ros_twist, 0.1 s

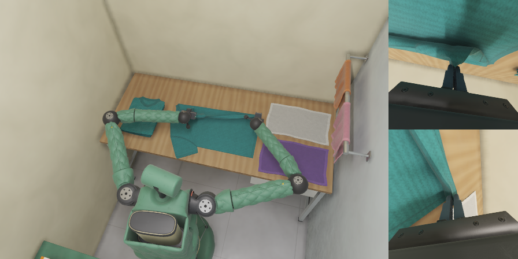R 821 -535 875, 73 -10 -68, 67 -9 74, 5. L 801 -35 913, 71 -10 -70, 13 99 0, 4. Base. Camera -448 -414 2698, 52 16 -84, 15 -98 -10

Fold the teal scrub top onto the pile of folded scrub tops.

right_twist: {linear: {x: -0.013, y: -0.002, z: -0.024}, angular: {x: -0.02, y: -0.24, z: 0.01}}
right_gripper: {position: 0.006}
left_twist: {linear: {x: -0.044, y: -0.003, z: -0.102}, angular: {x: -0.03, y: -0.06, z: 0.01}}
left_gripper: {position: 0.001}
cmd_vel: {linear: {x: 0.000, y: 0.000}, angular: {z: 0.00}}
